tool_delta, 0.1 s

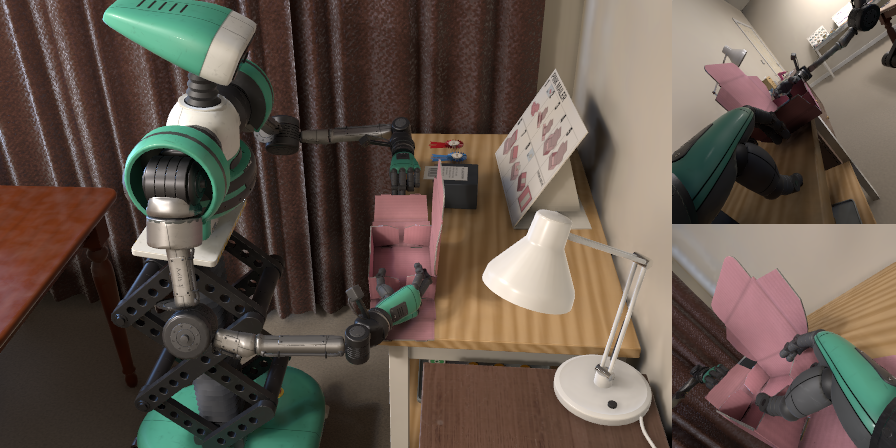R 88 936 1306, -2 7 100, 98 -18 3, 61, tips 29 14 124, 23 90 126, 10 90 125, -10 40 65, -21 40 59. L 111 952 1651, -3 85 -53, 3 53 85, 50, tips 15 -15 125, 24 -79 125, 6 -79 125, -10 -40 66, -21 -39 60. Base. Camera 1798, -3 52 85, 100 5 0

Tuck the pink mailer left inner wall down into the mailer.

R488497500500500501510t486490501i500500500m496499500r500500500l500500500 L499475498501500500501t500500500i500500500m500500500r499500500l500500500 B500500500
